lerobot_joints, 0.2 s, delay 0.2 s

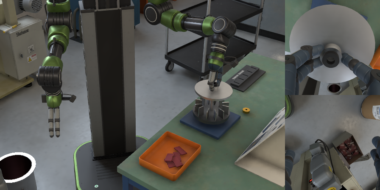R joints 10 -7 92 -3 -109 -5, 397 -282 73, 27 -5 -96, 96 -9 27, 126, tips 0 -75 146, 12 74 147, -12 74 147. L joints 34 -9 111 37 -87 111, 402 359 182, 0 1 -100, 80 -60 0, 24, tips 0 21 143, 12 -22 146, -12 -20 146. Torso joints 810. Base. Camera 1739 -213 1084, -82 17 -55, 21 98 0
{"right_j1.pos": 10.0, "right_j2.pos": -7.0, "right_j3.pos": 92.0, "right_j4.pos": -3.2, "right_j5.pos": -109.1, "right_j6.pos": -4.6, "right_grip.pos": 100, "right_thumb_x.pos": 0.0, "right_thumb_y.pos": -74.9, "right_thumb_z.pos": 145.6, "right_index_x.pos": 11.5, "right_index_y.pos": 73.7, "right_index_z.pos": 146.7, "right_middle_x.pos": -11.5, "right_middle_y.pos": 73.7, "right_middle_z.pos": 146.7, "left_j1.pos": 34.1, "left_j2.pos": -9.3, "left_j3.pos": 110.6, "left_j4.pos": 37.3, "left_j5.pos": -86.8, "left_j6.pos": 111.4, "left_grip.pos": 19, "left_thumb_x.pos": 0.0, "left_thumb_y.pos": 20.7, "left_thumb_z.pos": 143.4, "left_index_x.pos": 11.5, "left_index_y.pos": -21.6, "left_index_z.pos": 145.9, "left_middle_x.pos": -11.5, "left_middle_y.pos": -20.2, "left_middle_z.pos": 145.6, "t1.pos": 810.1, "forward.pos": 0.0, "left.pos": 0.0, "turn_left.pos": 0.0}

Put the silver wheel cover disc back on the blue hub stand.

{"right_j1.pos": 10.0, "right_j2.pos": -7.0, "right_j3.pos": 92.0, "right_j4.pos": -3.2, "right_j5.pos": -109.0, "right_j6.pos": -4.6, "right_grip.pos": 100, "right_thumb_x.pos": 0.0, "right_thumb_y.pos": -74.8, "right_thumb_z.pos": 145.6, "right_index_x.pos": 11.5, "right_index_y.pos": 73.6, "right_index_z.pos": 146.8, "right_middle_x.pos": -11.5, "right_middle_y.pos": 73.6, "right_middle_z.pos": 146.8, "left_j1.pos": 33.6, "left_j2.pos": -9.4, "left_j3.pos": 110.1, "left_j4.pos": 36.8, "left_j5.pos": -85.9, "left_j6.pos": 111.3, "left_grip.pos": 8, "left_thumb_x.pos": 0.0, "left_thumb_y.pos": -7.3, "left_thumb_z.pos": 130.4, "left_index_x.pos": 11.5, "left_index_y.pos": 5.4, "left_index_z.pos": 134.9, "left_middle_x.pos": -11.5, "left_middle_y.pos": 4.4, "left_middle_z.pos": 135.5, "t1.pos": 810.2, "forward.pos": 0.1, "left.pos": -0.1, "turn_left.pos": 0.0}
